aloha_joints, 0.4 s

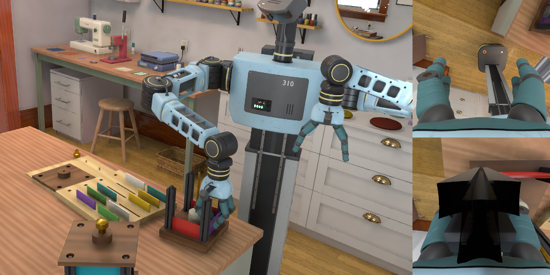R joints 85 26 -99 88 -94 79 -18, 494 -80 65, 0 0 -100, -17 -99 0, 13, tips 19 -15 131, 19 15 131, -19 15 131, -19 -15 131. L joints 101 53 -76 122 -72 105 -18, 370 170 277, 0 0 -100, 0 -100 0, 112, tips 19 66 131, 19 -66 131, -19 -66 131, -19 66 131. Torso joints 722. Base. Camera 1513 147 712, -90 -24 -36, -28 96 8
[1.758, 0.926, -1.334, 2.134, -1.261, 1.832, -0.309, 1.00, 0.019, 0.066, 0.131, 0.019, -0.066, 0.131, -0.019, -0.066, 0.131, -0.019, 0.066, 0.131, 1.489, 0.458, -1.720, 1.535, -1.643, 1.377, -0.310, 0.12, 0.019, -0.015, 0.131, 0.019, 0.015, 0.131, -0.019, 0.015, 0.131, -0.019, -0.015, 0.131, 0.722, 0.000, 0.000, 0.000]

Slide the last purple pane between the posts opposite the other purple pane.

[1.758, 0.927, -1.334, 2.135, -1.261, 1.832, -0.309, 1.00, 0.019, 0.066, 0.131, 0.019, -0.066, 0.131, -0.019, -0.066, 0.131, -0.019, 0.066, 0.131, 1.565, 0.477, -1.668, 1.572, -1.580, 1.465, -0.304, 0.12, 0.019, -0.015, 0.131, 0.019, 0.015, 0.131, -0.019, 0.015, 0.131, -0.019, -0.014, 0.130, 0.722, 0.000, 0.000, 0.000]
